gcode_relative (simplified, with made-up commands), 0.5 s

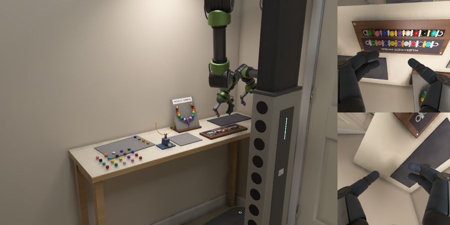R 276 -340 937, 7 -4 -100, 79 61 3, 60, tips 0 -39 137, 12 38 139, -12 38 139. L 299 -97 911, 4 -12 -99, 21 97 -11, 59, tips 0 39 137, 12 -37 138, -12 -37 138. Base. Camera -921 1343 1487, 74 -61 -29, -63 -77 -1

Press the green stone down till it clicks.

T1 G91 G1 X0.0 Y0.0 Z0.0 A0.0 B0.0 C0.0 S59.8
T2 G91 G1 X0.0 Y0.0 Z0.0 A0.0 B-0.1 C0.2 S59.7
